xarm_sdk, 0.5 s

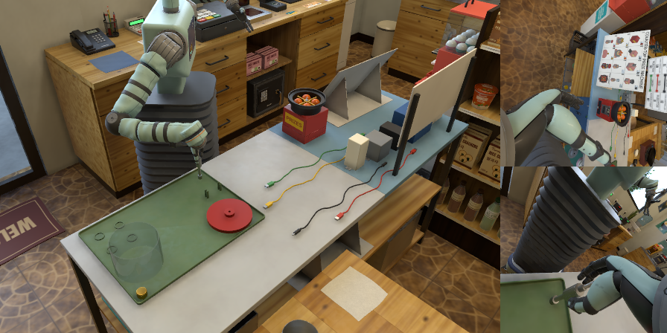R 131 -416 104, -1 0 -100, 6 100 0, 32, tips 13 17 105, 20 62 105, 5 61 105. L 297 300 374, 36 -93 -8, -39 -23 89, 81, tips 13 10 103, 18 -89 104, 3 -90 105. Base. Camera 342 -1691 1063, -1 79 -62, 100 2 1
right.set_servo_cartesian([130.5, -416.4, 103.7, 179.9, -0.3, 176.4])
right.set_gripper_position(339)
right.move_thumb(12.8, 16.8, 104.6)
right.move_index(20.0, 61.6, 105.2)
right.move_middle(5.2, 61.4, 105.2)
left.set_servo_cartesian([297.5, 299.8, 374.4, 95.3, -26.3, 18.8])
left.set_gripper_position(850)
left.move_thumb(12.7, 10.3, 103.3)
left.move_index(17.8, -89.0, 104.3)
left.move_middle(3.4, -89.5, 105.3)
base.move(0.0, 0.0, 0.0)

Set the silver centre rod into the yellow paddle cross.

right.set_servo_cartesian([130.6, -416.3, 103.6, 180.0, -0.3, 176.4])
right.set_gripper_position(197)
right.move_thumb(12.9, 24.0, 104.6)
right.move_index(20.0, 54.5, 105.2)
right.move_middle(5.2, 53.9, 105.2)
left.set_servo_cartesian([297.5, 299.7, 374.3, 95.3, -26.3, 18.8])
left.move_middle(3.4, -89.4, 105.3)
